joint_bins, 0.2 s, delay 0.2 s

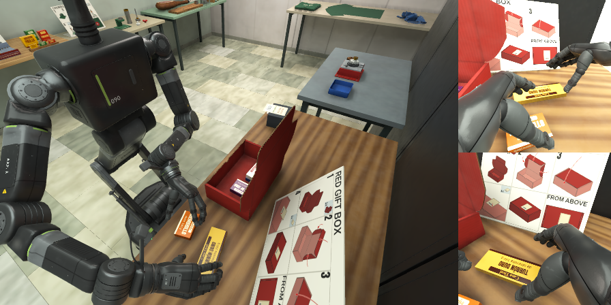R joints 42 44 -39 71 97 -48 -12, 575 -251 78, -3 57 -82, 95 27 15, 96, tips 15 -9 123, 21 101 126, 4 103 125, -13 104 122, -28 101 104. L joints 24 -3 -61 95 -25 -61 98, 448 -179 79, 34 -63 -70, -94 -28 -20, 96, tips 15 9 124, 21 -100 126, 4 -103 125, -12 -104 121, -28 -101 104. Torso joints 325. Base. Camera 754 -370 712, -39 59 -71, 84 54 -1

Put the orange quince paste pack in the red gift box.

128 128 128 128 128 128 128 255 128 128 128 128 128 128 128 128 128 128 128 128 128 128 128 132 134 118 122 126 132 143 224 128 124 128 128 134 129 128 135 128 128 131 128 128 131 129 129 128 128 128
